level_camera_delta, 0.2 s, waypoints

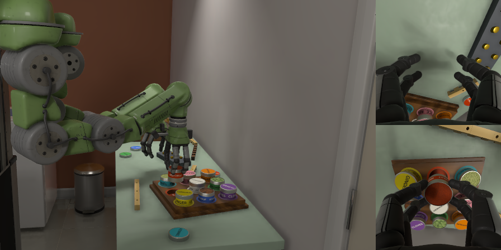R -24 396 1134, -1 100 0, -38 0 93, 34, tips 19 -25 146, 18 26 146, -18 27 146, -18 -26 146. L -117 433 1441, 4 100 4, 71 -6 71, 64, tips 19 40 146, 18 -40 147, -18 -40 147, -18 40 146. Base. Camera 515, 1 21 98, 100 -4 0

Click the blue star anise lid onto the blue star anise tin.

R500500500500500500485t500513495i500479493m500480494r500521493 L478504552500493501501t500500500i500499500m500499501r500501500 B500500500
